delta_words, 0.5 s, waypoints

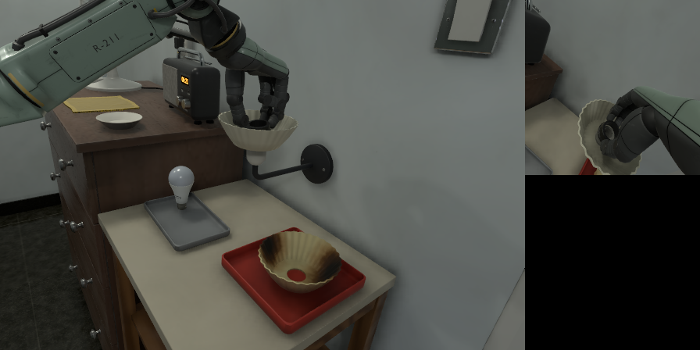R 3 156 600, 13 98 13, 70 -19 69, 38, tips 20 28 149, 30 85 149, 8 86 149, -13 52 68. Camera 421, 3 40 91, 100 -9 0

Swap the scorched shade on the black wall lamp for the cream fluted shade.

R right 2 down 7 away 1 tipnear 7 tipleft 7 close 15t502525493i499488497m500489497r500500500
